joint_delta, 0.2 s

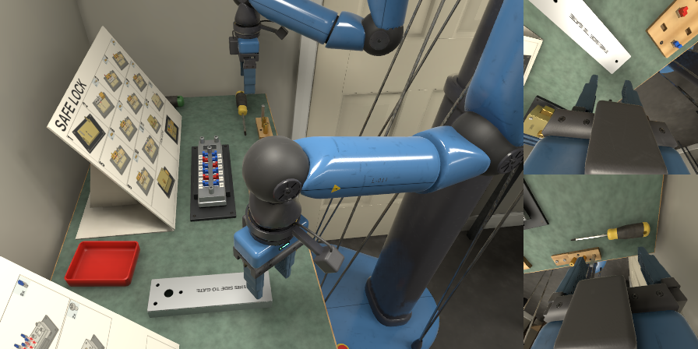R joints 24 -12 119 0 -107 -24, 329 -326 114, 0 0 -100, 0 -100 0, 94. L joints 12 -11 114 1 -103 -69, 358 270 88, 0 -1 -100, -85 -53 1, 46. Torso joints 828. Base. Camera 419 570 575, -11 -74 -67, -99 13 2

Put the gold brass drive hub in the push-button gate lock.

L596509491493502320500 B500500500
